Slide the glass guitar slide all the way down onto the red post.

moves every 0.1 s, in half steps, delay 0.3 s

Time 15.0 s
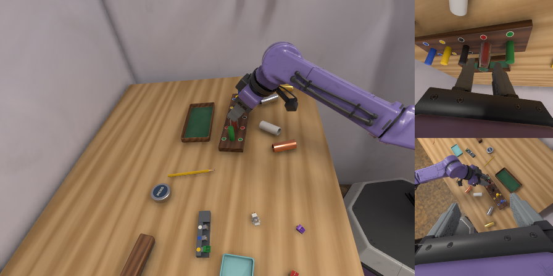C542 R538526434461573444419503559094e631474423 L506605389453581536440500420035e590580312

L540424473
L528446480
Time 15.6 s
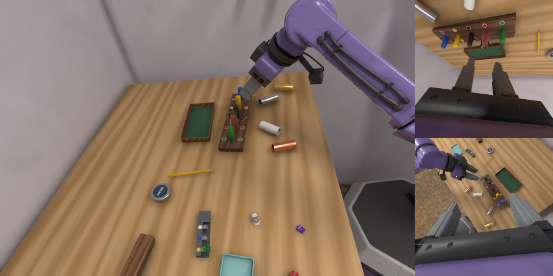C542 R538526434461573444419502559094e631474423 L514586382453580536439500420035e589575302

hold
hold
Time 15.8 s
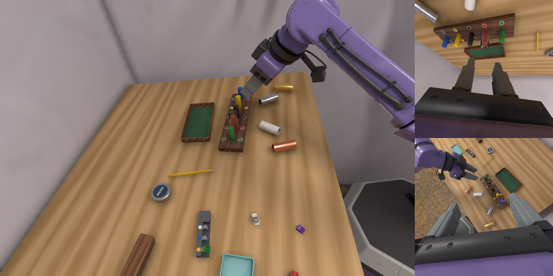C542 R538526434461573444419503559094e631474423 L515586382453581536439500420035e588574302

hold
hold
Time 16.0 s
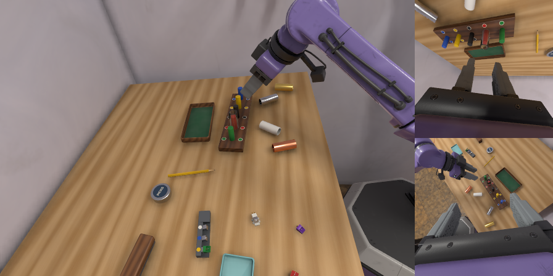C542 R538526434461573444419502559094e631474423 L515586382453581536439500420035e588574302

hold
hold
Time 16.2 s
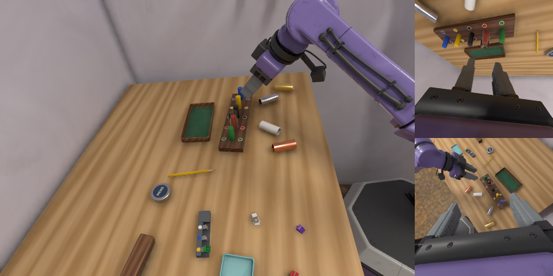C542 R538526434461573444419502559094e631474423 L515586382453581536439500420035e588574302

hold
hold
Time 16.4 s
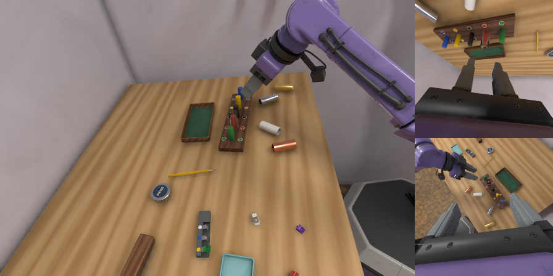C542 R538526434461573444419502559094e631474423 L515586382453581536439500420035e588574302

done
